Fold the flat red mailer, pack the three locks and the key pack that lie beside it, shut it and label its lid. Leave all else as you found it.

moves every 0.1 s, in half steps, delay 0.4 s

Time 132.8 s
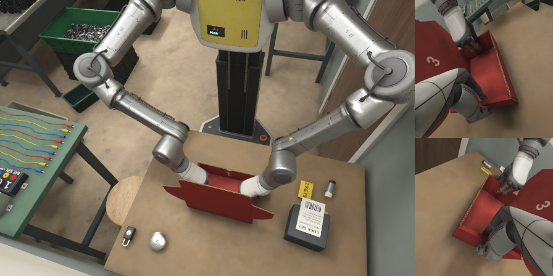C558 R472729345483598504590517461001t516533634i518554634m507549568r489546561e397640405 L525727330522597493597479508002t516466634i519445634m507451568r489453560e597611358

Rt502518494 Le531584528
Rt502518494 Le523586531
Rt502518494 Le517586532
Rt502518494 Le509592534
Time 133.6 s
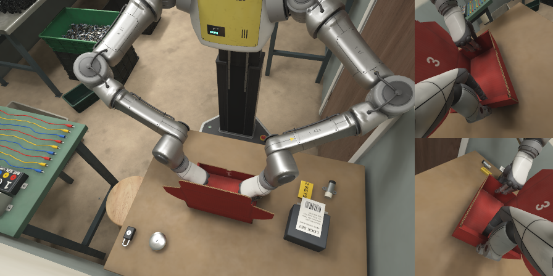C558 R472729345483598504590517461001t516534634i519554634m507549568r489546561e397639405 L525727330522597493597479508002t516466634i519445634m507451568r489453560e613642369

Rt502518494 Le460600547
Rt502518494 Le450598549
Rt502518494 Le436594550
Rt502518494 Le433580545
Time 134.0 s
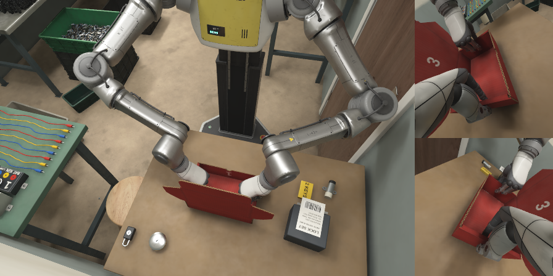C558 R472729345483598504590517461001t516534634i519554634m507549568r489546561e397639405 L525726330521598494598479508002t516466634i519445634m507451568r489453560e613662379

Rt502518494 L499498505e454544525
Rt502518494
Rt502518494
Rt502518494
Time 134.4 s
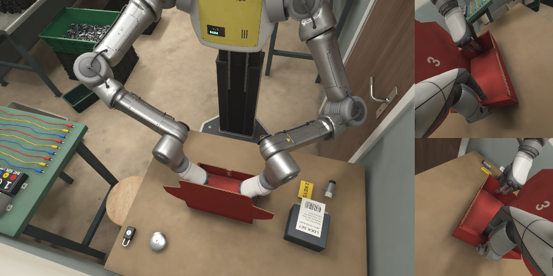C558 R472729345483598504590517461001t516534634i519554634m507549568r489546561e397639405 L525727330521598494598480508002t516466634i519445634m507451568r489453560e604683390

hold
Rt501509498i500495498 L498498504t501491497i501505498
R503500505t500499500i500499500 L498500504t500499500i500501500
Ri500501500 Lt500501500i500499500
